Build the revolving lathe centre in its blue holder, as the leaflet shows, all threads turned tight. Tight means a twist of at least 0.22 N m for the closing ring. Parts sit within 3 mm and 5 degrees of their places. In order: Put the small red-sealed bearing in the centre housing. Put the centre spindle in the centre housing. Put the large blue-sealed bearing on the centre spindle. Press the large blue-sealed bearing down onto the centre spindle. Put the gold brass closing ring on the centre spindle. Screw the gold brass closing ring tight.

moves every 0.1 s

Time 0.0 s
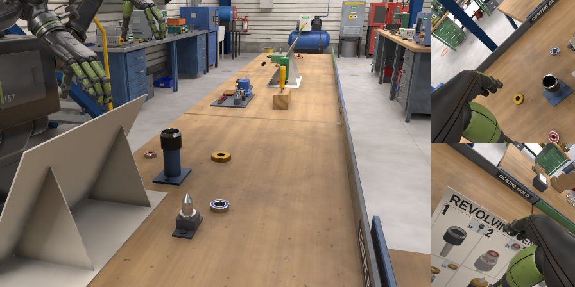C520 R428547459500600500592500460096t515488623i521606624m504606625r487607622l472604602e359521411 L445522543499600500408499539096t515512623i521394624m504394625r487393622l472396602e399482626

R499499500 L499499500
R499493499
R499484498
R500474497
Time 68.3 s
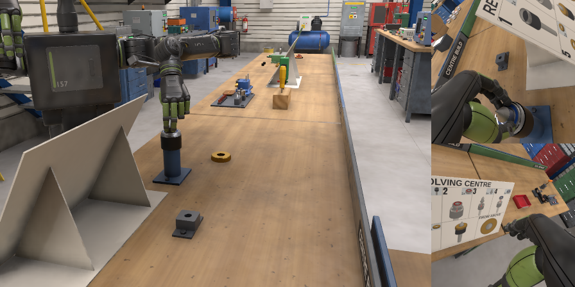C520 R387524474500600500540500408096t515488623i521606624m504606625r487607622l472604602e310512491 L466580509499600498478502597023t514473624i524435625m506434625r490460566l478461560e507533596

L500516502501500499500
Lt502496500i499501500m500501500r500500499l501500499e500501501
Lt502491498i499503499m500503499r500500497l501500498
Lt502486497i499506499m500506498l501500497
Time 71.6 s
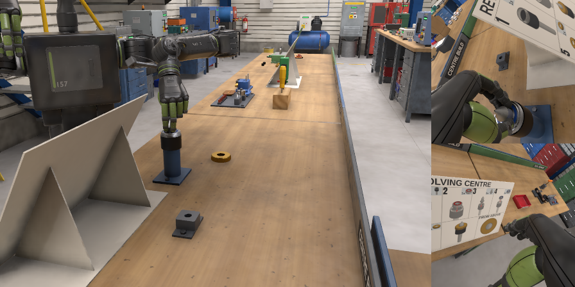C520 R387524475500600500540500409096t515488623i521606624m504606625r487607622l472604602e310512491 L466580509500600497478503597016t514468623i524439624m506434625r490457556l478459551e507533596

L502519501502500500500t502494499
Li499500500
hold
L502518501501499500500t501496500m500503500
L502511501501494500500t500498500i501500500m500501500
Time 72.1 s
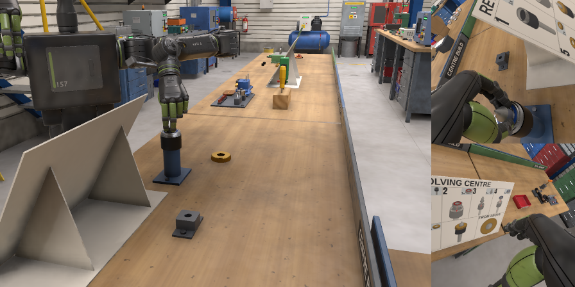C520 R387524475500600500540500409096t515488623i521606624m504606625r487607622l472604602e310512491 L466580509500600497478503598017t514469623i523439624m506435625r490457556l478459551e507533596

L502502501501489500500t500501500i501499500m500499500
L502489501501485500500t500504500i500497500m500497500
L503475503500483500500t501501500i500499500m499500500e496484491
L509471511499483500500t500501500i500498500m500498500
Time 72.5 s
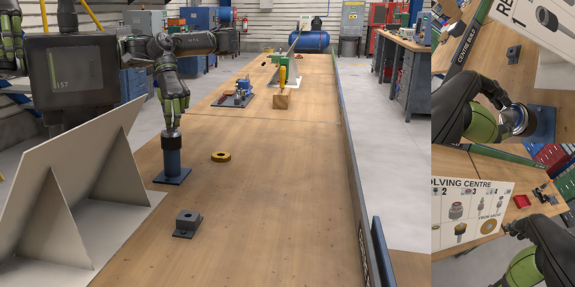C520 R388525473500600501540501408096t515488623i521606624m504606625r487607622l472604602e310512491 L467576509500600499459501591022t514471623i523437624m506432625r490457556l478459551e506529592

L517477521500483500500t500512501i500486501m500489500r500502503l500500502
L526492528500482500500t500525502i500474501m501477501r500503504l500501503
L531507530500482500500t501528502i500472501m500475501r500502506l501502506
L533517530501482500500t501520500i500481500m500483500
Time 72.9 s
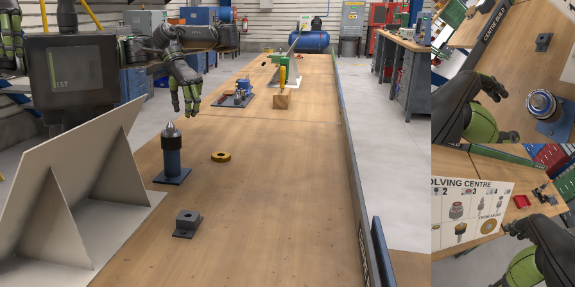C520 R387524474500600500540500409096t515488623i521606624m504606625r487607622l472604602e310512491 L477572520500600498436501577064t514492625i524414626m506412626r490460560l478460554e508529602

L531520529501483500500l500500503
L529522528500483500500r500500502l500500502
L528525527500483500500r500500502l500500502
L526528526500483500500r500500502l501501502
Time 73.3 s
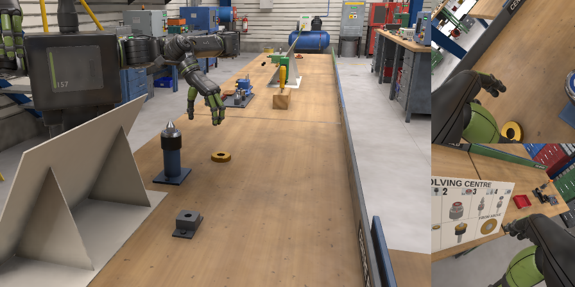C520 R388525474500600500540500409096t515488623i521606624m504606625r487607622l472604602e310512491 L491582532500600499418501558081t515501624i524405626m506405625r490460564l478460558e508536615

L524530524500483500500r500500502
L520531519501483500500e499506510
L515532515501483500500r500500501e500503501
L509528510500483499500
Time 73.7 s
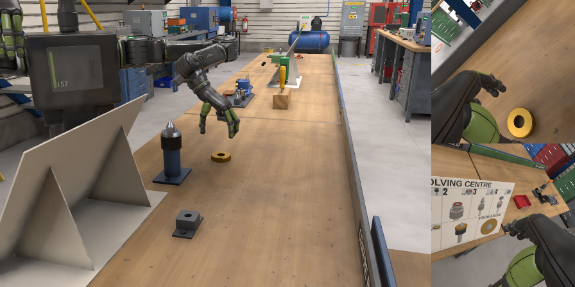C520 R388524474500600500540500409096t515488623i521606624m504606625r487607622l472604602e310512491 L500596541500600500406500535081t515501624i524405626m506405625r490460566l479461559e508539620

L505524506500483499500
L502517503500487500500
L500511501500492500500
L499505501500496500500
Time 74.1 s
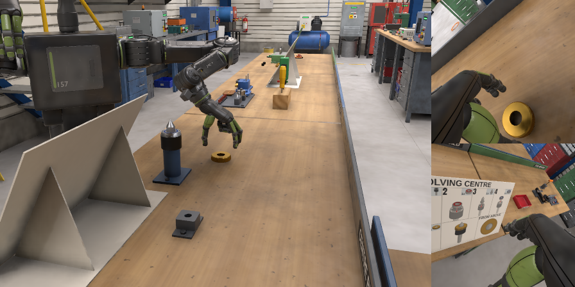C520 R388525474500600500540500409096t515488623i521606624m504606625r487607622l472604602e310512491 L502604542500600499401500516081t515501624i524405626m506405625r490460566l479461559e508541615

hold
hold
hold
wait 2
L498498499
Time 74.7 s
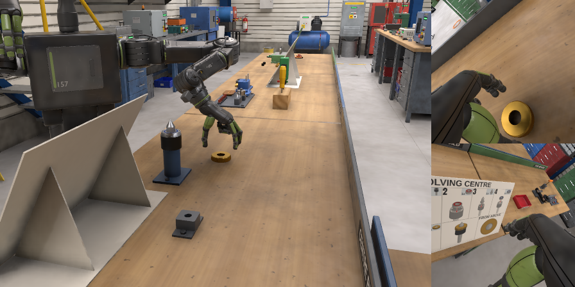C520 R388525474500600500540500409096t515488623i521606624m504606625r487607622l472604602e310512491 L502605542500600500401500515081t515501624i524405626m506405625r490460566l479461559e508541615

hold
hold
hold
L500506502t500495501i500501500m500502500
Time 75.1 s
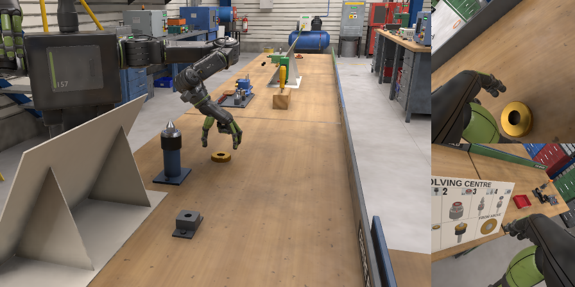C520 R388525474500600500540500409096t515488623i521606624m504606625r487607622l472604602e310512491 L502605542500600500401500515081t515501624i524405626m506405625r490460566l479461559e508541614

L500513503t500485501i500505501m500506500r500500498l500499499
L500516503t500494501i500502500m500503500r500500501l500499500
L499516501501500499500t501486500i499507501m500507500r500500498l500500498
L499512500t500507499i500499499m500499500r500500501l500500501
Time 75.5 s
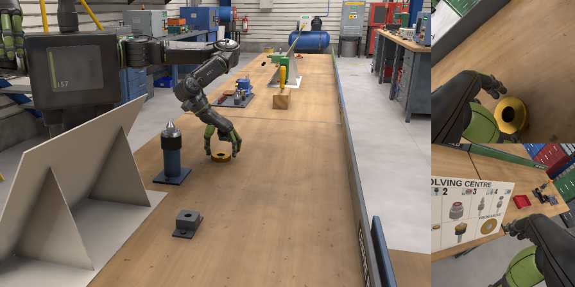C520 R388525474500600500540500409096t515488623i521606624m504606625r487607622l472604602e310512491 L502612543500600500401500515063t515489625i523410626m506411625r490460565l479461558e508543614

L499508500
L499503501t500511499
Lt500505500
L499499501t500501500
Lt500488500i500512500m500512500
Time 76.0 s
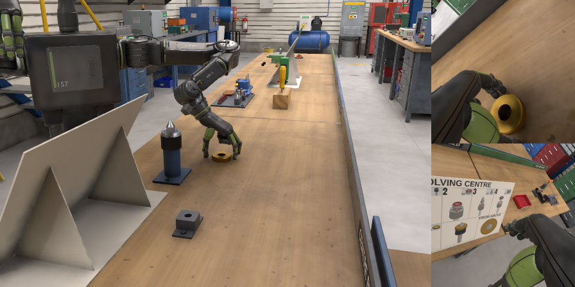C520 R388525474500600500540500409096t515488623i521606624m504606625r487607622l472604602e310512491 L502614543500600500401500515076t515499624i524408625m506408625r490460566l479460560e508543613

Lt500488500
Lt500489500i500511500
Lt500497500i500499500m500500499l500500499
Lt501484499i499504500m500504499r500500497l500500498
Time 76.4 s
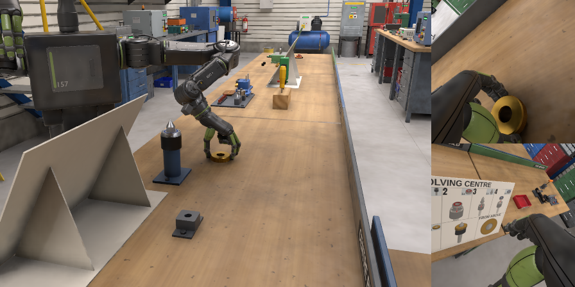C520 R388525474500600500540500409096t515488623i521606624m504606625r487607622l472604602e310512491 L502614543500600500401500515059t515492625i524417625m506417625r490460566l478460560e508543613

Lt502472496i499510499m500510497l501500497
Lt502471495i499513499m500513497r500500497
Lt502469493i499519497m500518496r500500497l501499498
Lm500519496r500500497l501500498
Ll500500498
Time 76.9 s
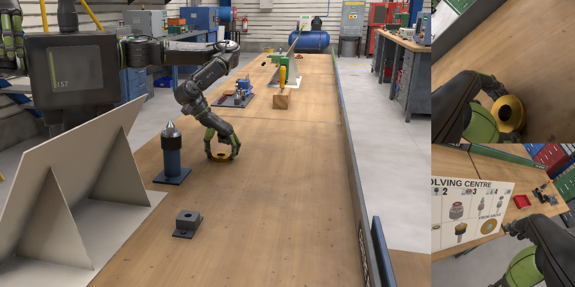C520 R388525474500600500540500409096t515488623i521606624m504606625r487607622l472604602e310512491 L502614543500600500401500515056t516489624i524417625m506417625r490460561l479460556e508543613

Lt502468493i498517498m500517496r500500497l500500498
L499493501t501469494i498516498m500515497l500500498
L499485501500501500500t501472495i498514499m500514497r500499497l500499498
L498474500500502500500t501475496i498513499m500513498l500499498
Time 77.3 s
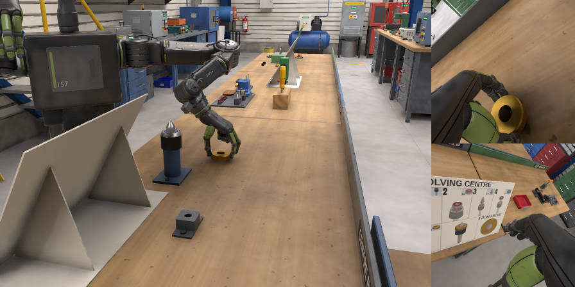C520 R388525474500600500540500409096t515488623i521606624m504606625r487607622l472604602e310512491 L502612543500600501401500515056t515489624i524418625m506418625r490460558l479460553e508543614

L498465499500502500500t501477497i499512499m500512498l500499498
L497457499500503500500t501479497i499511499m500511498r500499499
L495452498500503500500l500499499e499487504
L493449496500503500500r499499499e500484500
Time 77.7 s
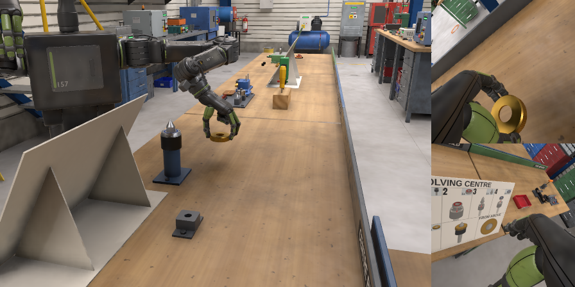C520 R388525474500600500540500409096t515488623i521606624m504606625r487607622l472604602e310512491 L501594542500600500402500519057t515489624i524418625m506418625r490458557l478459551e508539617

L491448493500503500500t501475497i498513499m500513498r499499499
L488449490500503500500t501472495i498515498m500514497r499499499
L484451486500503500500t502470494m500515496
L478457481500503500500t502468494i499516498
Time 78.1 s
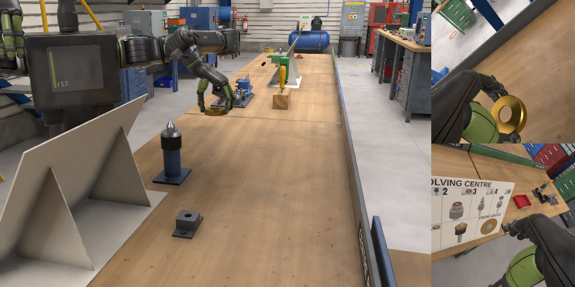C520 R388525474500600500540500409096t515488623i521606624m504606625r487607622l472604602e310512491 L497573538500600500403500524056t515490624i524418625m505418625r490457556l478458551e508532611

L472465475500503500500e496477462
L467475470500503500500t502469494i499515498e491470458
L463488468500503500500t502470494i498514498m501514497e485464457
L462498467t502472495m501513497e482466458
